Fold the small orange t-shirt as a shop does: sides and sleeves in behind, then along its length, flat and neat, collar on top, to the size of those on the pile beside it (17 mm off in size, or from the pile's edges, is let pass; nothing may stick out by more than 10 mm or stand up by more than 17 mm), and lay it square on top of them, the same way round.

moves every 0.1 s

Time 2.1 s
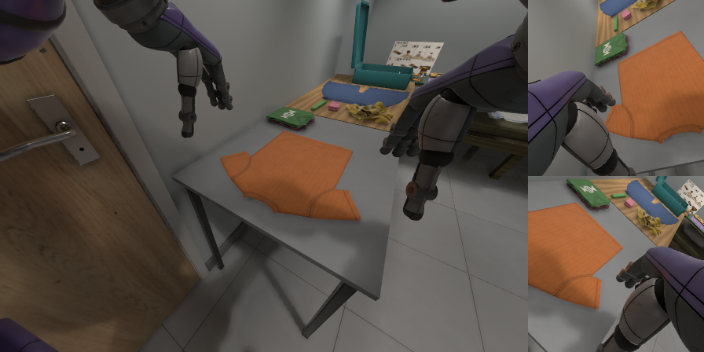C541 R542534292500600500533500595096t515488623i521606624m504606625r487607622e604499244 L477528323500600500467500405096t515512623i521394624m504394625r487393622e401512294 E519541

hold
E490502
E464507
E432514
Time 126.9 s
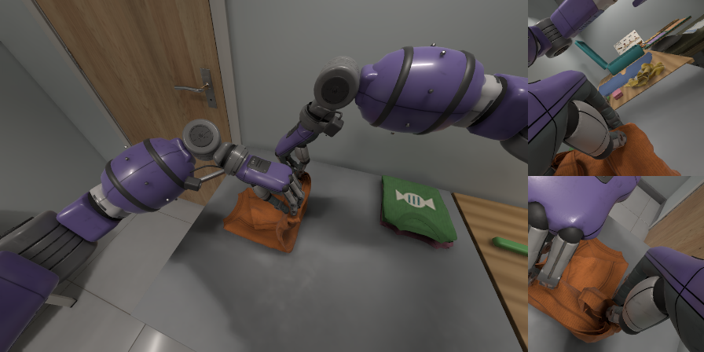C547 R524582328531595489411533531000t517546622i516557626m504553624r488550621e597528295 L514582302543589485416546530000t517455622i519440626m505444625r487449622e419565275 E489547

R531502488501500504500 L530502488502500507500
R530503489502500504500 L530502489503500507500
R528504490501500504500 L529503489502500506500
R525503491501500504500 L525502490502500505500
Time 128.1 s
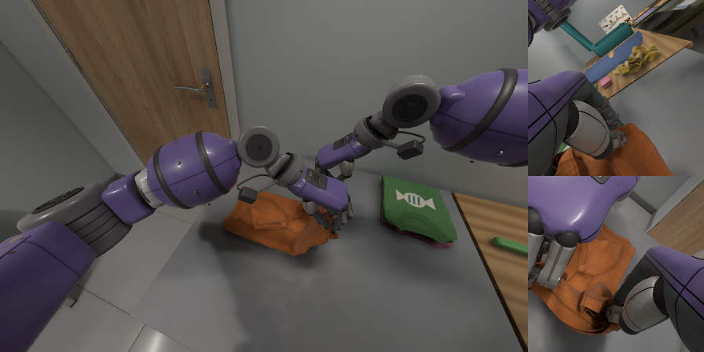C547 R543584321521597492408523532000t517546622i516557626m504553624r488550621e615529275 L534584295529595490410531531000t517456622i519440626m505444625r487449622e432560283 E489547

L500500500
hold
hold
R500500500501500500500
hold
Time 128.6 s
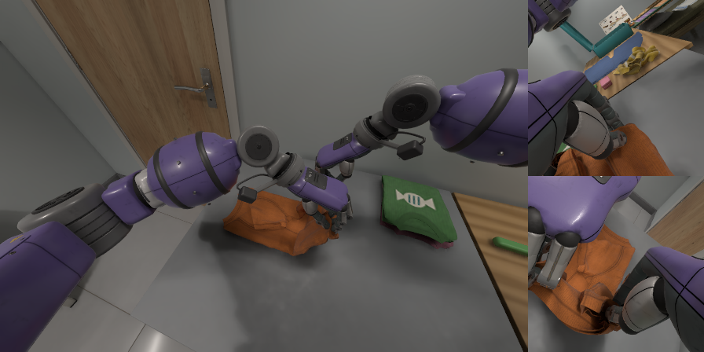C547 R543584321521597493408523532000t517546622i516557626m505553624r488550621e615529275 L534584295529595490410531531000t517456622i519440626m505444625r487449622e432560283 E489547

hold
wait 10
R496499501 L496499501500500499500
R492498503499500499500 L491498503499500498500
R485496506499500498500 L485497506498500496500
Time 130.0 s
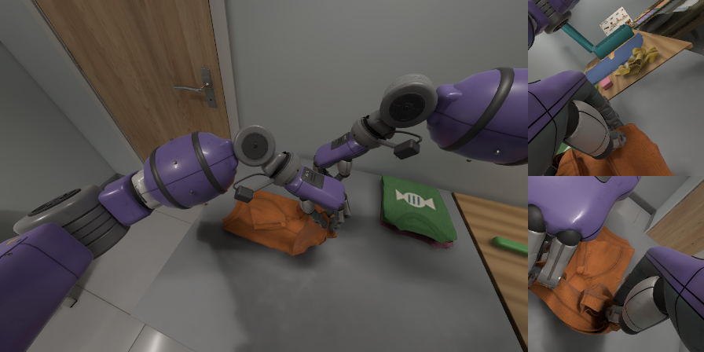C547 R542583321522597492408523532000t517546622i516558626m505553624r488550621e614529277 L532583295531595489411533531000t517456622i519440626m505444625r487449622e431561283 E489547

R480495508499500497500 L479495508498500495500
R476495509499500496500 L475495510498500494500
R473495510499500496500 L473495510498500493500
R474496510499500496500e475493526 L474497510497500493500e483505489
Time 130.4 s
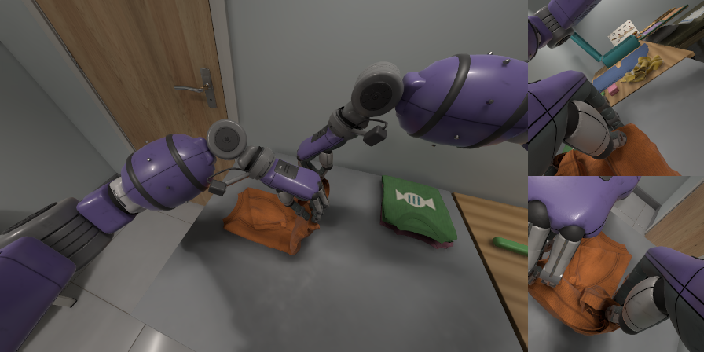C547 R533582324526596491409528532000t517546622i516558626m505553624r488550621e606529288 L524581299538592487414540530000t517456622i519440626m505444625r487449622e423564278 E489547

R475497509499500496500 L475498510497500494500
R476499508499500496500 L477500509498500495500
R477503509498500496500 L478503508498500495500
R477506509498500495500 L478506508498500495500
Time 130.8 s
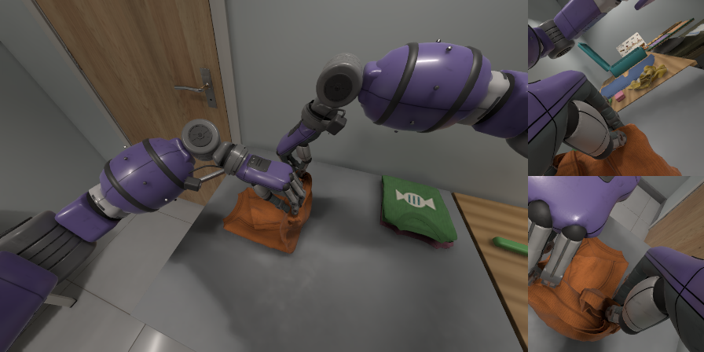C547 R522581329533594488412535531000t517546622i516558626m505553624r488550621e595527297 L512581303547587484418550529000t517455622i519440626m505444625r487449622e418566273 E489547

R477508509499500495500 L478508508498500495500
R478509508499500496500 L480509508498500495500
R481509507499500496500 L482510507498500495500
R483510507499500496500 L484511506498500495500
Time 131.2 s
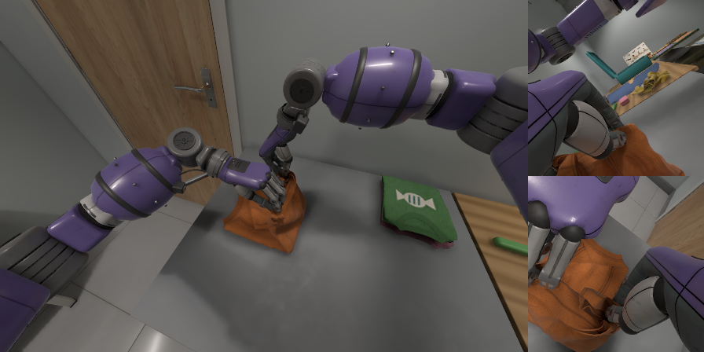C547 R514584332538591486414541530000t517546622i516558626m505553624r488550621e583527304 L505584306553583481422556527000t517455622i519440626m505444625r487449622e415570269 E489547

R484511507499500496500 L484512505499500495500
R485513506499500497500 L485513505499501496500
R486514505499500497500 L487514505498501496500
R487515505499500497500e480502507 L488515505498500496500e500504496
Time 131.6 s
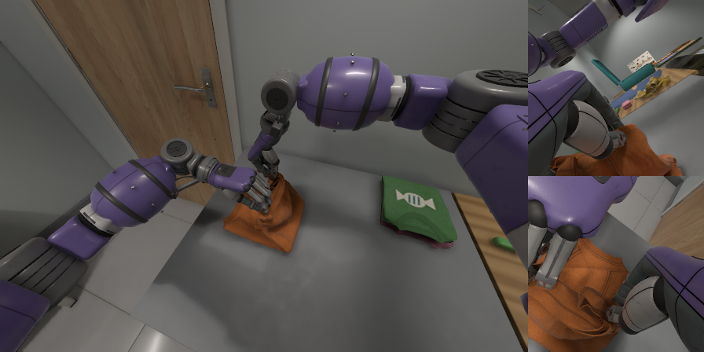C547 R506590335544588484417547530000t517546622i516558626m505553624r488550621e573530308 L498590308559578479427563526000t517455622i519440626m505444625r487449622e415573266 E489547

R488515505499500497500 L489516504499500496500e500504496
R489515504499499497500 L489516503499500496500
R491516503499499497500 L491516503498500496500
R492515503500500497500 L493514503498500497500
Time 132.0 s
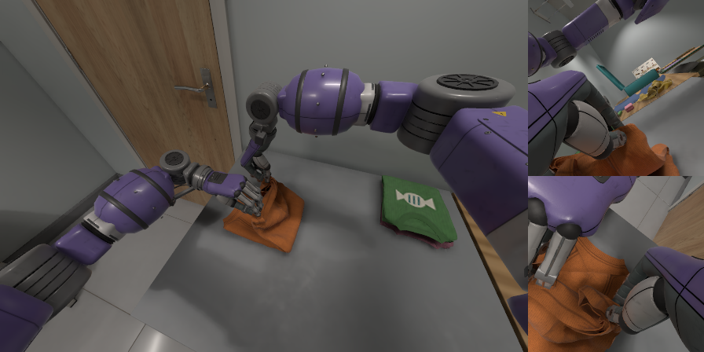C547 R502596337548586483419551528000t517546622i516558626m505553624r488550621e565532310 L493596310564573477431568525000t517455622i519440626m505444625r487449622e416575265 E489547

R493515503500500497500 L494515502499500497500
R493516503499500498500 L493516502499500496500
R493517503499500498500 L493517502499500496500
R493518503499500497500 L495517502499500496500
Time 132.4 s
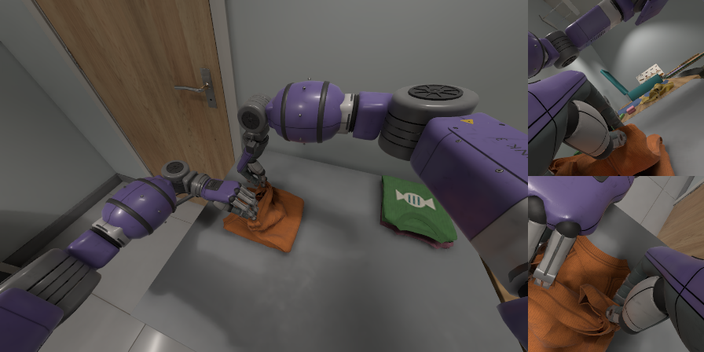C547 R499603338552584482421555528000t517546622i516558626m505553624r488550621e559535311 L490603311568569476435572523000t517455622i519440626m505444625r487449622e418578264 E489547

R493517502500500497500 L496516502499500497500
R495515502500500498500 L495514502499500497500
R496512502500500499500 L496512502499500498500
R497509501499500499500 L498509501499500498500
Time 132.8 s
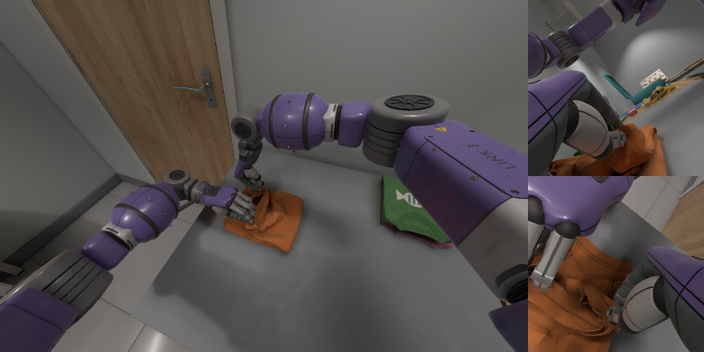C547 R497609339554582481423558527000t517546622i516558626m505553624r488550621e554539311 L489609311571565475438576522000t517455622i519440626m505444625r487449622e422580265 E489547

R498506501 L498506500
R499503500 L499503500
hold
R500500500
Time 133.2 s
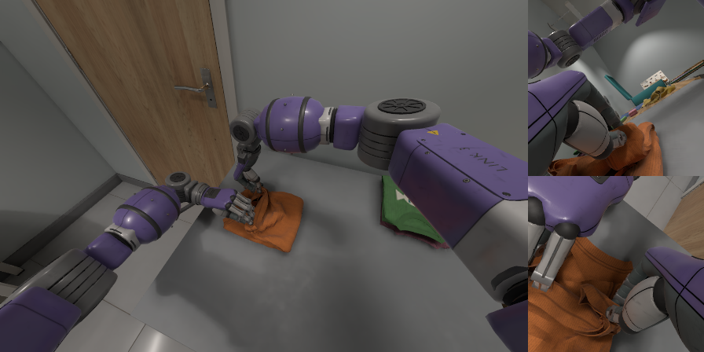C547 R496611339555581480423558527000t517546622i516558626m505553624r488550621e552540311 L488611312572564475439577522000t517455622i519440626m505444625r487449622e423580265 E489547

hold
hold
R499501501 L498501500
R498501501 L497501501
R496502502 L495501502
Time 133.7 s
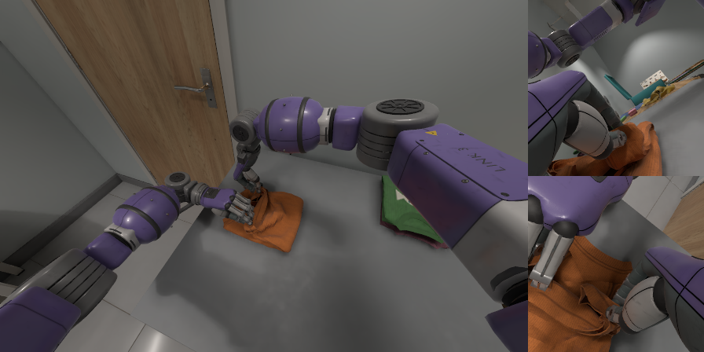C547 R496612339555581481423558527000t517546622i516558626m505553624r488550621e552540311 L487611312572565475439576522000t517455622i519440626m505444625r487449622e423580265 E489547

R495502502 L494502502
R496502502 L495502501
R497502501 L497501500
L498501500
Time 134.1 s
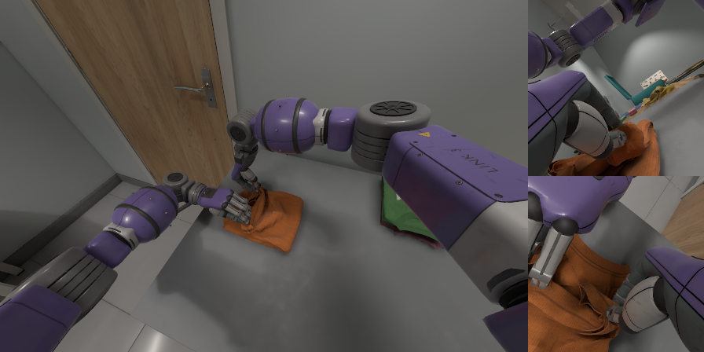C547 R494612340555581480423558527000t517546622i516558626m505553624r488550621e550541311 L486612312572564475439576522000t517455622i519440626m505444625r487449622e423580265 E489547

hold
hold
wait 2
R500500500500500499500
hold
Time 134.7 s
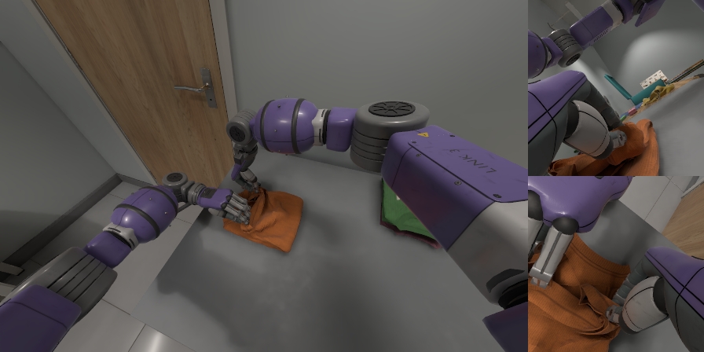C547 R494613340555581480424559527000t517546622i516558626m505553624r488550621e549541311 L485612312572565475439576522000t517455622i519440626m505444625r487449622e423580266 E489547

hold
Rt501520490i503480492m500494497r500501500 L500499500t502479490i501520492m500508496
R499499501t500509496i504487495m500498499r500503500 L501498500t500491497i501513496m500504498r500497500
Rt498492502i504499499m500506501r500508500 L502498500t498508502i501501499m500496500r501492500
